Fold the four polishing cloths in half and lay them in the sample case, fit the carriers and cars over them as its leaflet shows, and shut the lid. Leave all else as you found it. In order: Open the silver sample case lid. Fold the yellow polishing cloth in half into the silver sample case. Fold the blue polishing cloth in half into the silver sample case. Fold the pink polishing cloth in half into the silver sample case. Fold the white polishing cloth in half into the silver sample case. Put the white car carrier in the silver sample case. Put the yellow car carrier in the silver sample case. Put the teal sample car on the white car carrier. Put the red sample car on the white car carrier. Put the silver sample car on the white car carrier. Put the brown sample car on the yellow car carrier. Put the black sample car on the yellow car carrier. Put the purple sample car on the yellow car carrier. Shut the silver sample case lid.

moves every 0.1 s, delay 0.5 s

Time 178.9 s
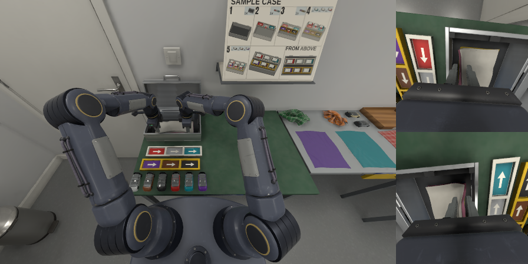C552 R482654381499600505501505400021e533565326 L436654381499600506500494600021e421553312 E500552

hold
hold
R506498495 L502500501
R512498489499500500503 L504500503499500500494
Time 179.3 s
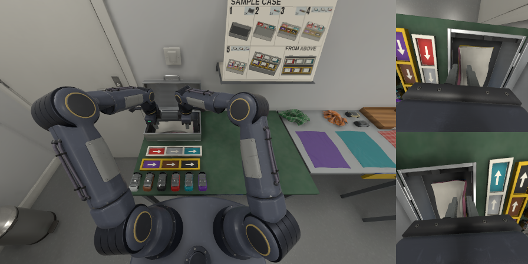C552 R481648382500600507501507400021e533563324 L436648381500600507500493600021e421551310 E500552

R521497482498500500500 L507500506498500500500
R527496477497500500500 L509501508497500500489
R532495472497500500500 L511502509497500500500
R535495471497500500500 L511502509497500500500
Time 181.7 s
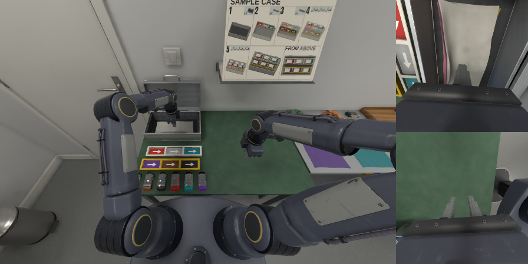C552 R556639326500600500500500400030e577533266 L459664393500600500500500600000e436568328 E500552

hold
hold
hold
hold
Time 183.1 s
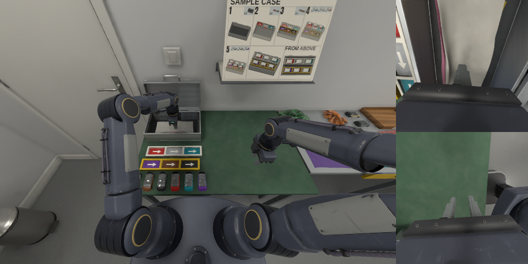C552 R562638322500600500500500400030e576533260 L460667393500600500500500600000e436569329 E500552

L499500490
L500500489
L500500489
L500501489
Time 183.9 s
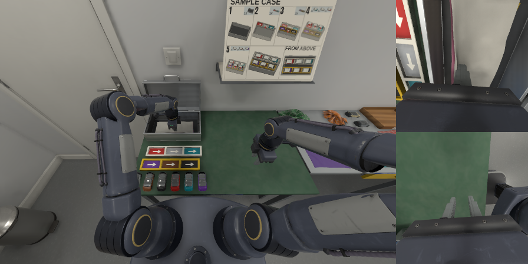C552 R562638322500600500500500400030e576533260 L460667386500600500499500600000e435564326 E500552

L500503495
L500502497
hold
hold
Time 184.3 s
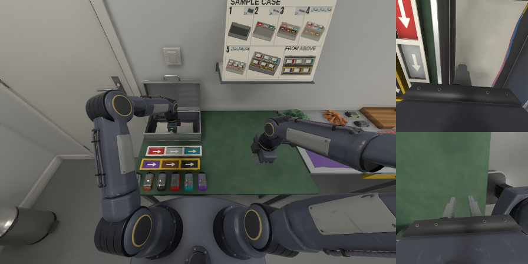C552 R562638322500600500500500400030e576533260 L460668382500600500500500600000e434563324 E500552

hold
hold
L500495499
L500489499
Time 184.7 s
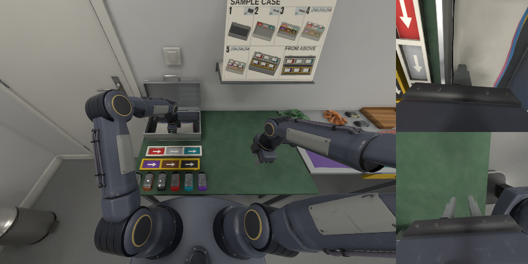C552 R562638322500600500500500400030e576533260 L460669381500600500499500600000e434563324 E500552

L500480499
L500473499500499500510
L499468498500499500509
L499466498500500500533
L498468495
L498471491499500500540
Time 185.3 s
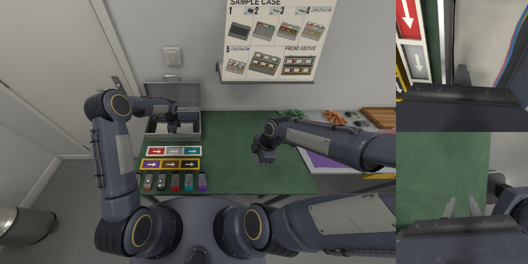C552 R562638322500600500500500400030e576533260 L460666381500600500500500600000e434560323 E500552

L499478484499500500540
L500484480500500500540
L500491482500500500540
L500495487500500500537
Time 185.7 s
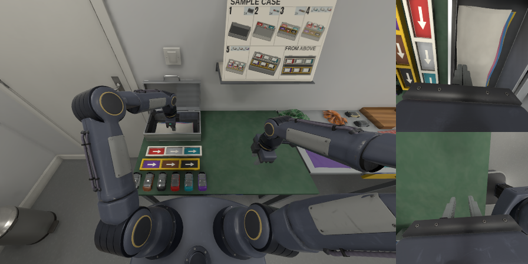C552 R562638322500600500500500400030e576533260 L460653380500600500499500600008e432554317 E500552

L500498493
hold
hold
hold
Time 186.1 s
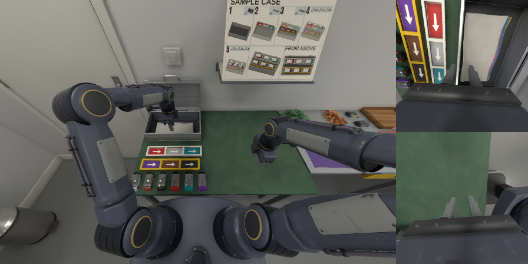C552 R562638322500600500500500400030e576533260 L460644374500600500499500600045e431548310 E500552

hold
hold
hold
hold
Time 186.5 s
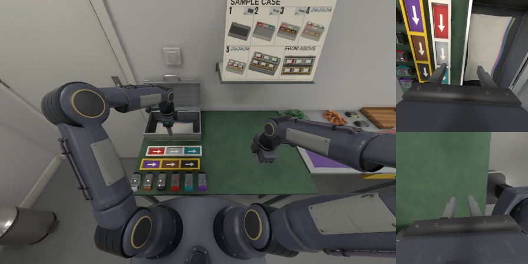C552 R562638322500600500500500400030e576533260 L460643371500600500499500600075e430547309 E500552

L500500494
L501501488
L501504481
L502507476
L502510475
L502514475500500499500
L502519477
L501523480
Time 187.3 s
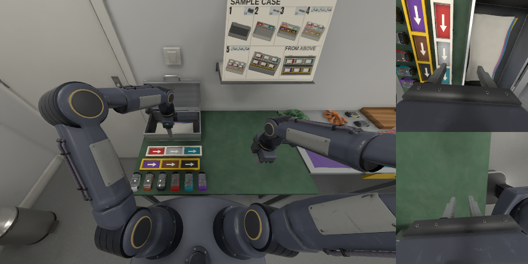C552 R562638322500600500500500400030e576533260 L460644368500600500499500600075e430546307 E500552

L501526485
L500527490
L500525495
L500522497
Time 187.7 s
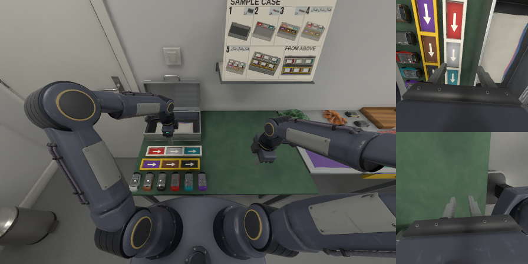C552 R562638322500600500500500400030e576533261 L461650358500600500499500600075e429544304 E500552

L500516498
L499510499
hold
L500501499
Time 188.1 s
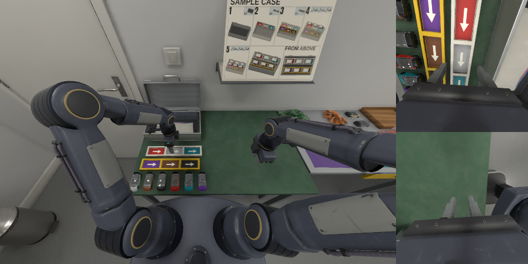C552 R562638322500600500500500400030e576533261 L461661352500600500499500600075e431547308 E500552

hold
L500499499
hold
hold
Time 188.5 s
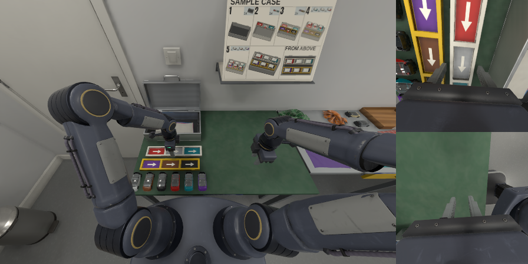C552 R562638322500600500500500400030e576533260 L461668352501600500499500600075e432549311 E500552

hold
L500502499
L500504500
L500507500
L499509500501500501500
L499507500
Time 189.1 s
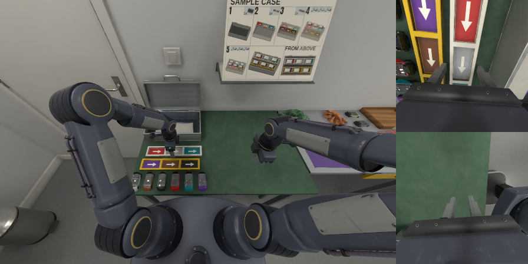C552 R562638322500600500500500400030e576533260 L462668352501600500499500600075e432549311 E500552

L500504499
L500502499
hold
hold
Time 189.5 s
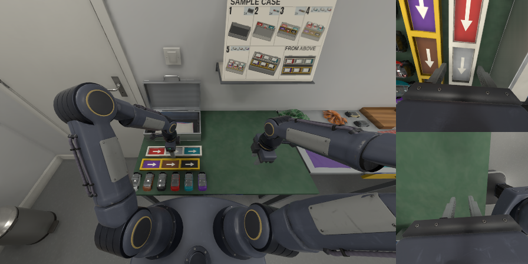C552 R562638322500600500500500400030e577533260 L462671352500600500499500600075e433550313 E500552

hold
L500499499500500500477
hold
hold
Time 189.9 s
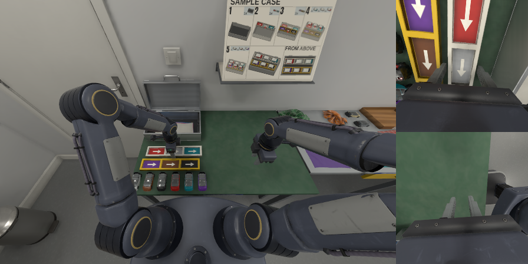C552 R562638322500600500500500400030e576533260 L462672352500600500499500600075e433551314 E500552

hold
hold
hold
hold
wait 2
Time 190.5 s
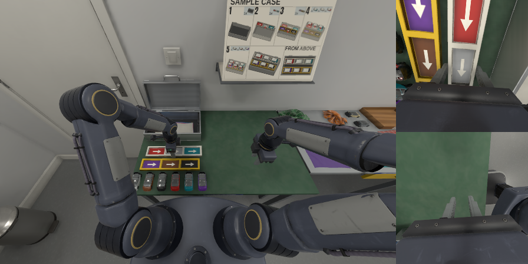C552 R562638322500600500500500400030e576533260 L462672352500600500499500600065e434551314 E500552

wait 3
L500495500
L500490500
L500484499
L499479499
L499472500500501499500
L499468502
L499466507
L499468511
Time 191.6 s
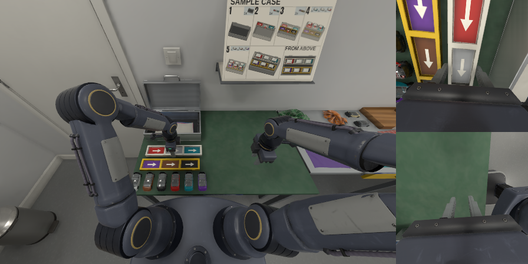C552 R562638322500600500500500400030e576533260 L462669352500600500499500600065e433549312 E500552

L498476515
L498484520
L497491525
L496492531
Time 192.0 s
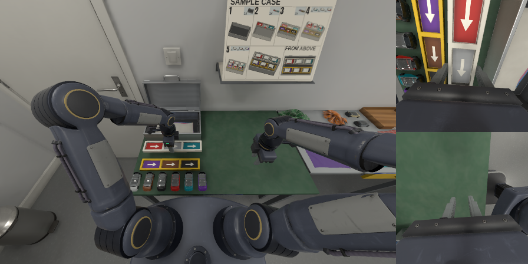C552 R562638322500600500500500400030e577533261 L461655354501600500500500600065e429544305 E500552

L497495533
L497497534
L497499533
L497499532
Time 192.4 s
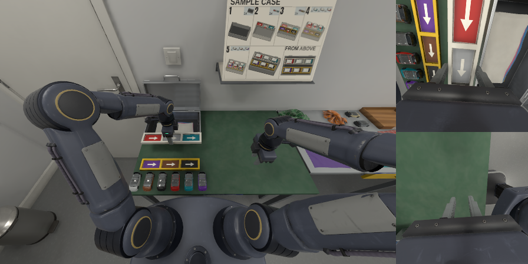C552 R562638322500600500500500400030e576533261 L460648363500600500500500600065e429545306 E500552

L498499532
L498500531
L498500532
L498500532
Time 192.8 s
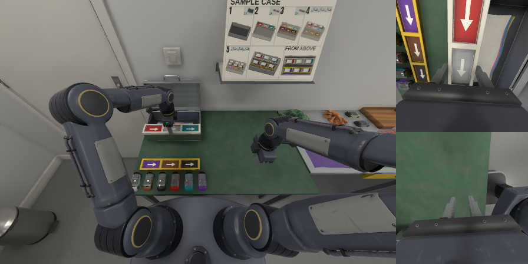C552 R562638322500600500500500400030e576533260 L459646378501600500500500600065e431552314 E500552

L499501533
L500503532
L500506525
L500507515
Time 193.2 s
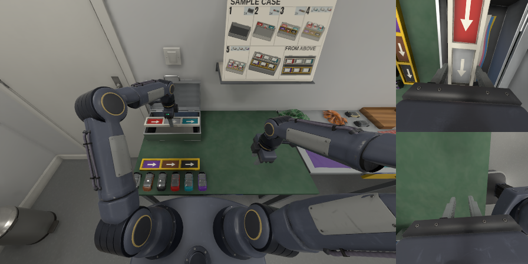C552 R562638322500600500500500400030e576533260 L458646392501600500500500600065e434560323 E500552

L499506507
L499505502
L500503500
hold
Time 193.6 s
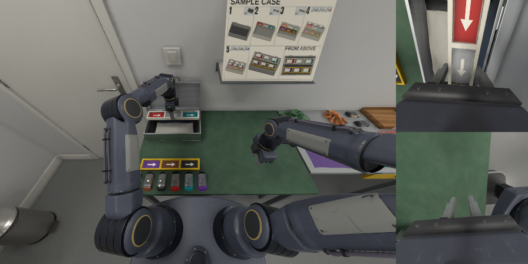C552 R562638322500600500500500400030e576533260 L458648405501600500500500600065e439573331 E500552

hold
hold
hold
hold
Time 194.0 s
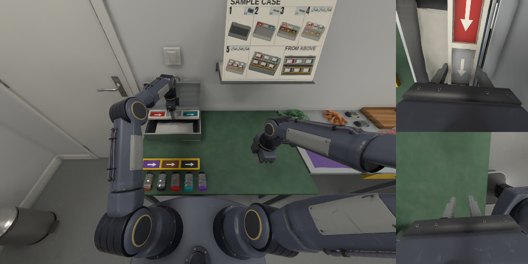C552 R562638322500600500500500400030e576533260 L458651408500600500500500600065e440576333 E500552

L499500499
L499502499
hold
L500502499
L500502499
L499502498
L499501498
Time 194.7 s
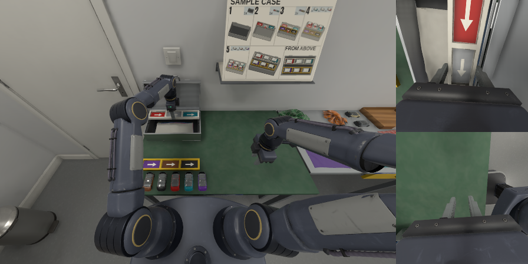C552 R562638322500600500500500400030e576533260 L458652408500600500500500600065e440576333 E500552

L500502499
L500502499
L500501499
L499501499
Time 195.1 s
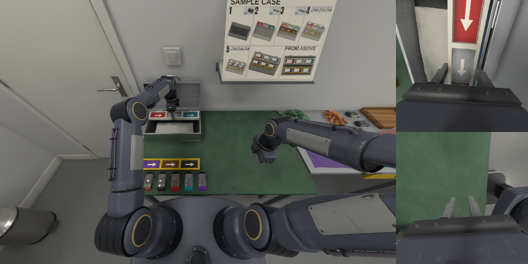C552 R562638322500600500500500400030e576533260 L458653408500600500500500600065e440576333 E500552

L499502499
L500502499
L500501499
hold
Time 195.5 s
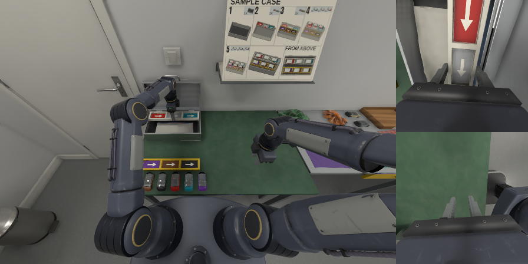C552 R562638322500600500500500400030e576533260 L458654408500600500500500600065e440577333 E500552

hold
hold
hold
hold
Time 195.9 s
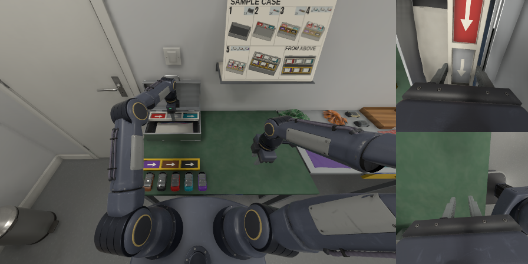C552 R562638322500600500500500400030e576533260 L458655408500600500500500600065e440577333 E500552

hold
hold
hold
hold
L500500499
hold
L500501499
L500502499
hold
L500499499
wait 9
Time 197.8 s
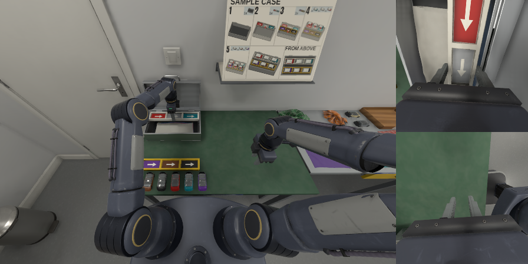C552 R562638322500600500500500400030e576533260 L458655408500600500500500600065e440577333 E500552

hold
L500500499500500500510
L500500498500500500505
hold
hold
hold
L499499499
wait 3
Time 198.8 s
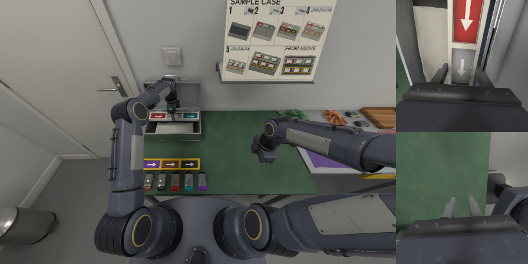C552 R562638322500600500500500400030e576533260 L458655408500600500500500600069e440577333 E500552

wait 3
L500495499
L500489499500500499503
L500483496
L499481493500500500500
L500485492
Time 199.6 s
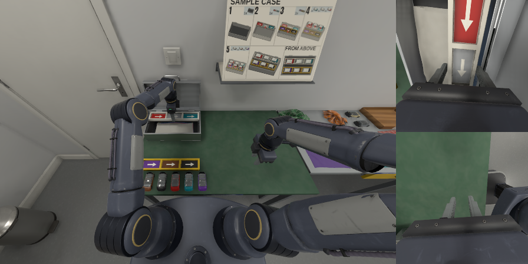C552 R562638322500600500500500400030e576533260 L458655408500600500500500600070e440577333 E500552

L500491492
L500496495
hold
hold
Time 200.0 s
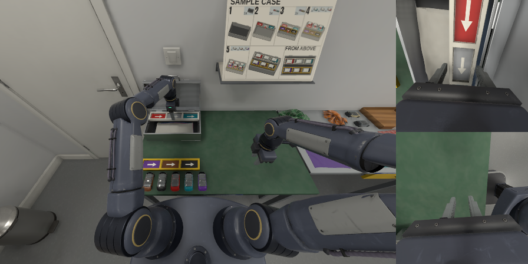C552 R562638322500600500500500400030e576533260 L458650407501600500500500600074e439573331 E500552

hold
hold
L500498493
L500497485
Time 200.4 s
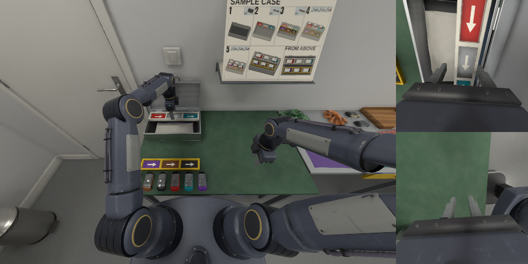C552 R562638322500600500500500400030e576533260 L458646405500600500500500600073e438571330 E500552

L500496476
L500496468
L500496463
L500497459
L499499458
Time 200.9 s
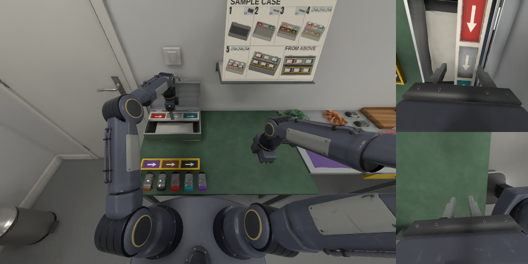C552 R562638322500600500500500400030e576533260 L458646403500600500500500600073e437568328 E500552

L499501459
L500502458
L500504458
L500506458
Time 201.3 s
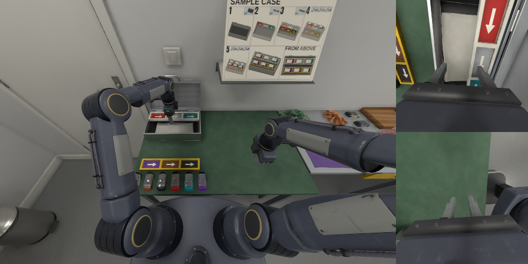C552 R562638322500600500500500400030e576533260 L458645389500600500500500600073e432556318 E500552

L500507460
L500508460
L500509461
L500512460
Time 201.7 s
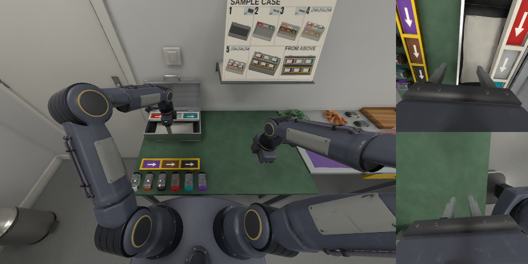C552 R562638322500600500500500400030e576533260 L458646371500600501500499600073e429547308 E500552

L499515461
L499520464
L500524467
L500526475
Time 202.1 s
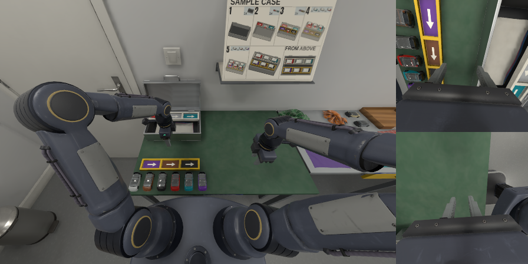C552 R562638322500600500500500400030e577533261 L458650353500600500500500600073e427541299 E500552

L500524484
L500518492
L500512496
L500506498
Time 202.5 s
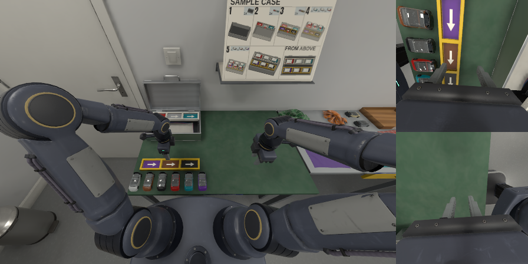C552 R562638322500600500500500400030e577533261 L458657337500600500500500600073e427540297 E500552

L500501499
hold
hold
hold
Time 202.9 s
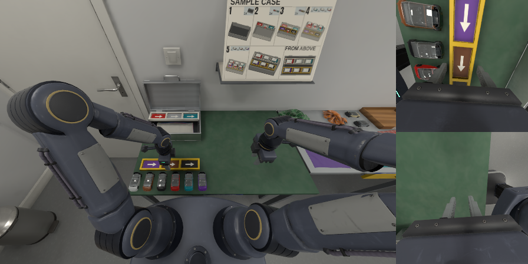C552 R562638322500600500500500400030e577533261 L458667331500600500500500600073e430542302 E500552

L500504500
L500508500
L500509500
L500507499
L500504499
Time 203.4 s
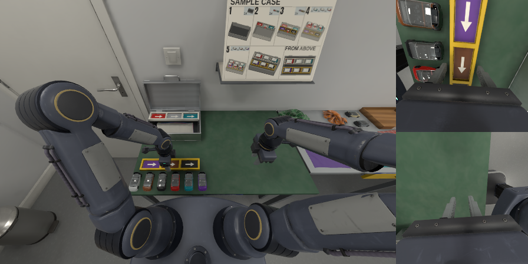C552 R562638322500600500500500400030e576533261 L458668331500600500500500600073e430542302 E500552

hold
hold
hold
L500500499500500501479
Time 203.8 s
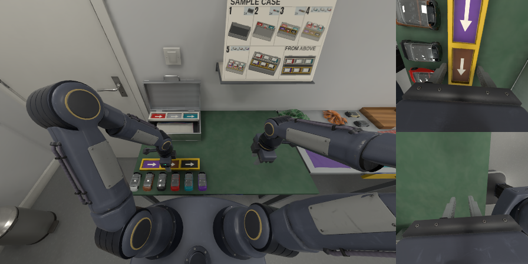C552 R562638322500600500500500400030e576533261 L458672332500600500500500600073e431544305 E500552

hold
hold
hold
hold
hold
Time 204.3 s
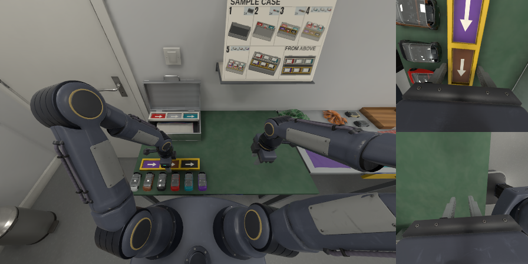C552 R562638322500600500500500400030e577533261 L458672332500600500500500600073e432544306 E500552

hold
hold
hold
hold
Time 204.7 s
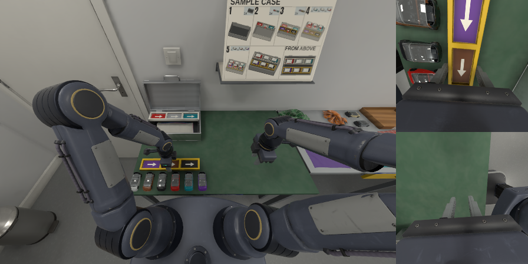C552 R562638322500600500500500400030e577533261 L458672331499600500500500600065e432544306 E500552

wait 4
L499495499
L499491499
L500485499501500499500
L500480500
L500474501
L500471503
L500470508
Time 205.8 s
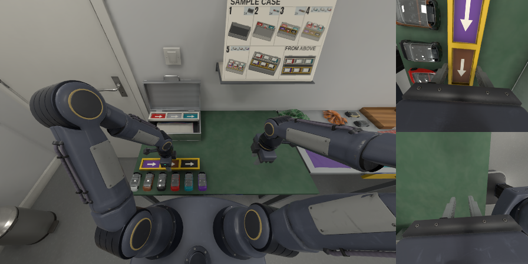C552 R562638322500600500500500400030e577533261 L458670331499600500500500600065e431543304 E500552

L500472513
L499477517
L499484520
L500489524
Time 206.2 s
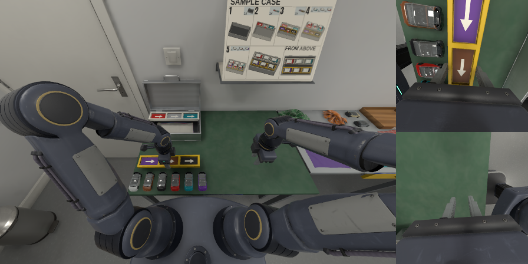C552 R562638322500600500500500400030e577533261 L458660332500600501500499600065e427539295 E500552

L500491527
L500493530
L500495532
L499497532
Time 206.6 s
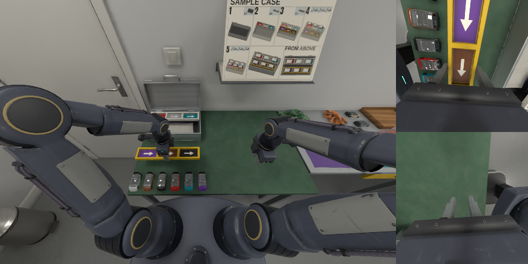C552 R562638322500600500500500400030e577533261 L458650340500600501500499600065e425538292 E500552

L499498530
L499499529
L500500529
L500501530
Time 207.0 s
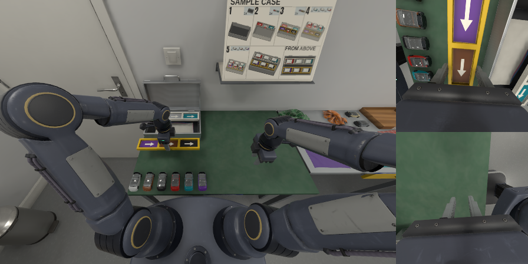C552 R562638322500600500500500400030e577533261 L458647353500600500500500600065e426541299 E500552

L499501529
L499501530
L500502529
L500503524
